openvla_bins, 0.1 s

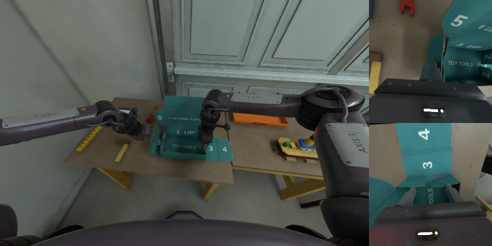R 111 102 681, 0 65 76, -8 76 -65, 77. L -191 66 671, 23 31 92, 97 -8 -21, 6. Base. Head 0 49. Camera 665, 0 -66 -75

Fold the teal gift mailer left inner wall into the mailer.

128 128 128 128 128 128 181 138 127 129 130 124 131 107 128 128 128 128 128
